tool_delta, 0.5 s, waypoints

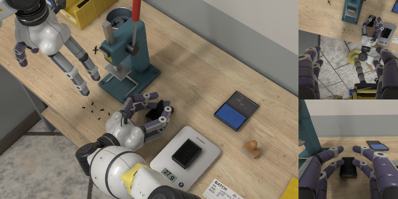R -86 1395 819, 66 24 71, 74 0 -68, 31, tips 29 -28 234, 29 28 235, -29 29 234, -29 -30 235. L -370 1054 769, 0 100 0, 87 0 -50, 202, tips 29 117 235, 29 -117 235, -29 -117 235, -29 117 235. Camera 2364, -7 85 52, 100 9 0

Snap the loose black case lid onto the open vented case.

R490500503500500500498t500500500i500498499m500498500r500502499 L500500500
